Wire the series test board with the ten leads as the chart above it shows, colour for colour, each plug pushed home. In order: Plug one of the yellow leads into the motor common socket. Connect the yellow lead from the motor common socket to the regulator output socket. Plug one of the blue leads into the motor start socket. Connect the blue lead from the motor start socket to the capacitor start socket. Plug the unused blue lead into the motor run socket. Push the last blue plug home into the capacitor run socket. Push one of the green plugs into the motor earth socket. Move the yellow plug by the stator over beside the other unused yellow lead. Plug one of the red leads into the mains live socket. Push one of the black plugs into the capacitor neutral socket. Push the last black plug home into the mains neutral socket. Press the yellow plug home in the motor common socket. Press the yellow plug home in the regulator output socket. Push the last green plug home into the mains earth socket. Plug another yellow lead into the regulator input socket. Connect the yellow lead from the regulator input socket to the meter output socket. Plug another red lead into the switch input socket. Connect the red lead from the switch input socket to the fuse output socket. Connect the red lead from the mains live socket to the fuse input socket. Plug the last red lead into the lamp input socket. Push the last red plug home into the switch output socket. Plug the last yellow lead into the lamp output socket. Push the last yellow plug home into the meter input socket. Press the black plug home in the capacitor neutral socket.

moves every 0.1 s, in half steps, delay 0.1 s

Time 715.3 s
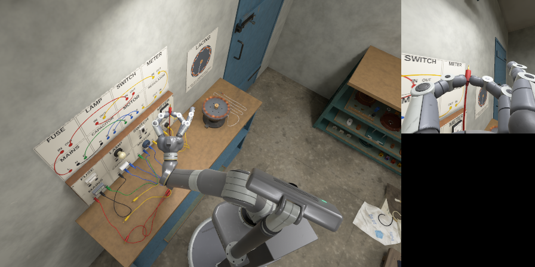C558 R486732417494456590600500507005t500484658i530594677m500512661r470594677e548691318

hold
hold
hold
hold
hold
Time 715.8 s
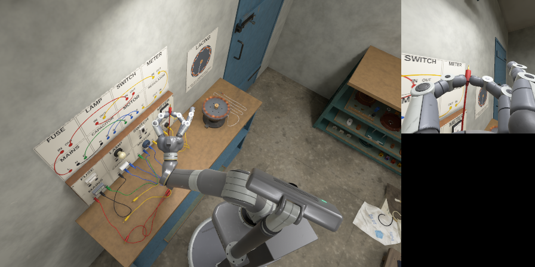C558 R486732417494456590600500507005t500484658i530594677m500512661r470594677e548691318

hold
hold
hold
hold
hold
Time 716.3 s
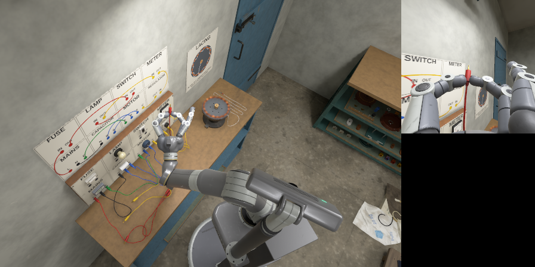C558 R486732417494456590600500507005t500484658i530594677m500512661r470594677e548691318

hold
hold
hold
hold
hold
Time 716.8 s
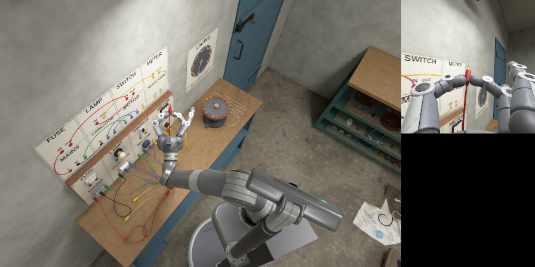C558 R486732417494456590600500507005t500484658i530594677m500512661r470594677e548691318

hold
hold
hold
hold
hold
